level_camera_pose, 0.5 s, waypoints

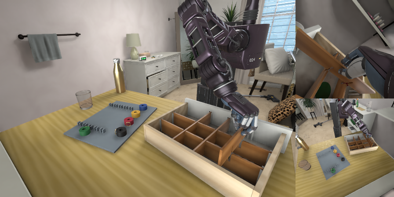R 263 275 370, 1 100 -6, 64 -6 -76, 1, tips 13 31 104, 21 44 106, 5 45 106, -9 36 47, -18 35 43. Base. Camera 391, -3 39 92, 100 7 0
R566569343501600494564494424001t500500500i500500500m500500500r500500500l500500500 B500500500

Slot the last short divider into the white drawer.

R566572342501600494564494424000t503519492i497490495m499491495l501499501
